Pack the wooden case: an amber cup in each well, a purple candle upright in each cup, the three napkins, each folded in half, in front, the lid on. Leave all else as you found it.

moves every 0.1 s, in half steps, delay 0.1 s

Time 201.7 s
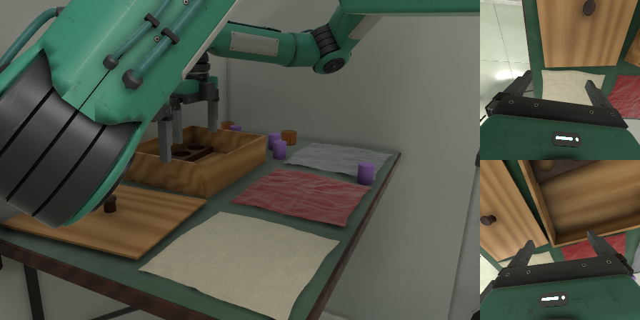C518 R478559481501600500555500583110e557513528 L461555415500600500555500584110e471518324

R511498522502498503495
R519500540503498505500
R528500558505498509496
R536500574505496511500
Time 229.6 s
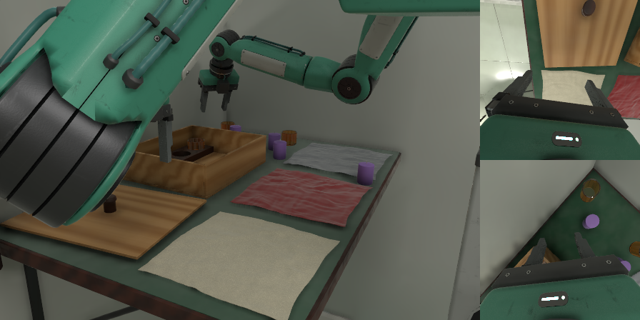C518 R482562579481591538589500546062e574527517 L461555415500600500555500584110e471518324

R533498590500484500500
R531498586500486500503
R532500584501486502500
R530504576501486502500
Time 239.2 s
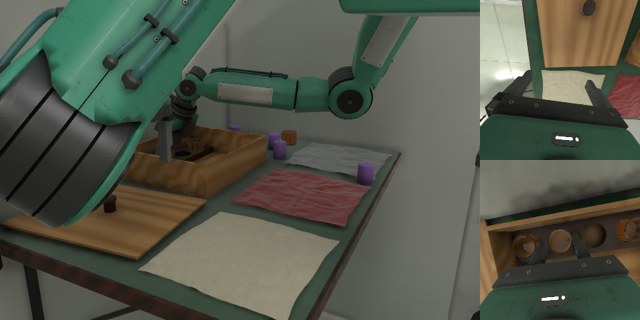C518 R452583518463591519546500589049e565535495 L461555415500600500555500584110e471518324

hold
hold
R503500501500500500507
hold
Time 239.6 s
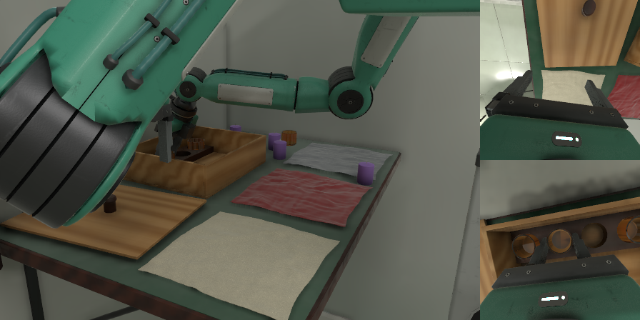C518 R452583517462591519546500589056e565535495 L461555415500600500555500584110e471518324

hold
R502498499
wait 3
R504490500
R506480499
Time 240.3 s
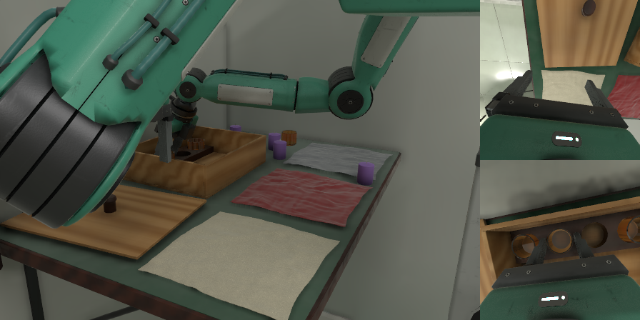C518 R452583517463591519546500589056e565535495 L461555415500600500555500584110e471518324

R508464498e503496512
R510450497
R512436497
R517430497
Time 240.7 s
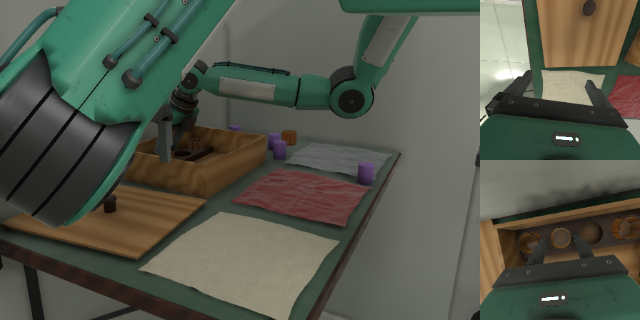C518 R454575517462591519546500589056e566534497 L461555415500600500555500584110e471518324

R528438504
R541452517500502500500
R556472534500504500500
R570486549500506500503
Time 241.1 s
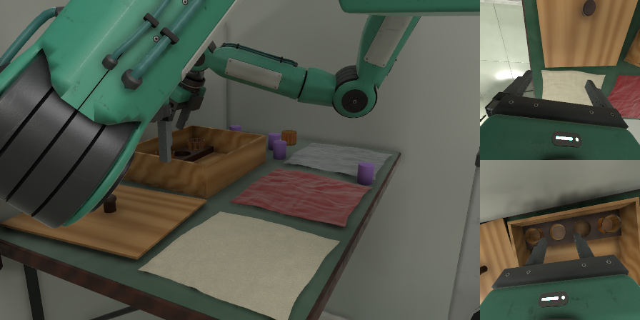C518 R460563519463591520547500588056e572535500 L461555415500600500555500584110e471518324

R575496555500506500500
R576498556500508500500
R576500556500508500500
R576500556500506500500
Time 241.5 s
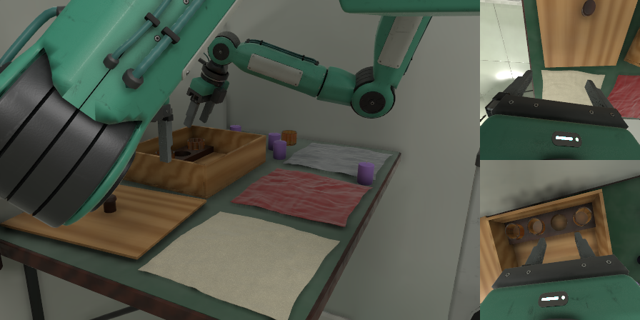C518 R476562531464591522552500586059e586536505 L461555415500600500555500584110e471518324

R578500555502506499500
R578498555502506499500
R576498556500506500500
R578500558500508500503
